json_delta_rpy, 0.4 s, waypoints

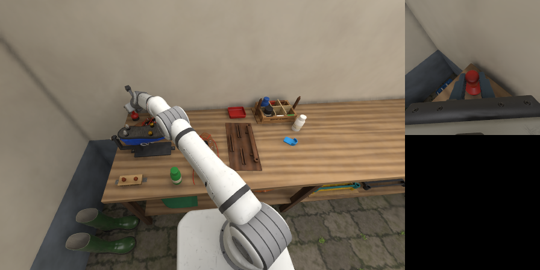R 811 517 94, 51 52 -68, 72 -69 1, 25. Base. Head -5 50. Camera 0 143 761, 64 -6 -77, -9 -100 0

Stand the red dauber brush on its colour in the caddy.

{"arm": {"position": {"x": -1.6, "y": -18.8, "z": 136.5}, "rotation": {"roll": 0.0, "pitch": 0.0, "yaw": -1.0}, "grip": 0.18}, "base": {"forward": -0.1, "left": 0.1, "turn_left": 0.0}}
